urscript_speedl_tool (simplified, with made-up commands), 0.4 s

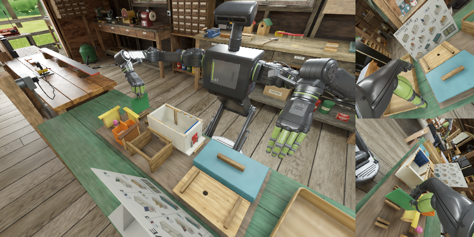R -246 481 804, -11 99 -13, 76 0 -65, 2, tips 15 38 125, 24 56 126, 7 56 125, -10 41 59, -21 41 53. L 300 393 356, 0 100 0, 64 0 77, 96, tips 15 12 123, 21 -106 124, 4 -106 125, -13 -107 122, -28 -104 102. Base. Camera 646, -3 63 77, 100 4 0

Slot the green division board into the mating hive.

right: speedl(in_tool([-0.033, 0.026, -0.187, 0.00, 0.00, 0.00]), a=5)
right: rq_move(255)
right: set_thumb([-0.002, -0.003, 0.001])
right: set_index([0.000, 0.000, 0.000])
right: set_middle([0.000, 0.000, 0.000])
right: set_ring([-0.001, 0.002, 0.001])
right: set_little([0.000, 0.000, 0.000])
left: speedl(in_tool([0.001, 0.000, 0.000, 0.00, 0.00, 0.00]), a=5)
left: rq_move(0)
left: set_thumb([0.000, 0.000, 0.000])
left: set_index([0.000, 0.000, 0.000])
left: set_middle([0.000, 0.000, 0.000])
left: set_ring([0.000, 0.000, 0.000])
left: set_little([0.000, 0.000, 0.000])
set_base([0.000, 0.000, 0.000])
